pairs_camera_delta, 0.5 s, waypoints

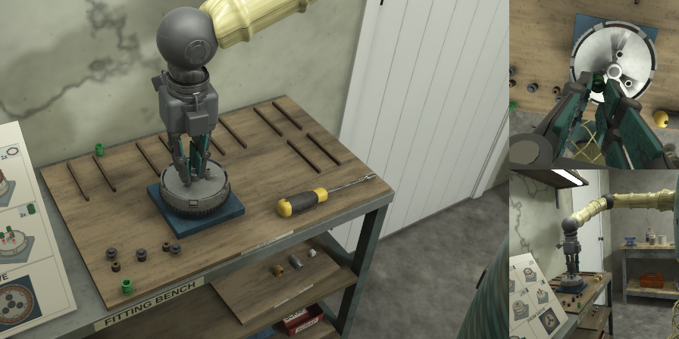R -109 -10 936, -7 76 65, 91 -22 35, 16. Base. Camera 747, 6 -76 -65

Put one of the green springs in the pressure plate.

position x=+1 y=+3 z=+1 rotation rx=+0.0 ry=-0.2 rz=-0.6 grip=-5 | base forward=+0 left=+0 turn_left=+0.0
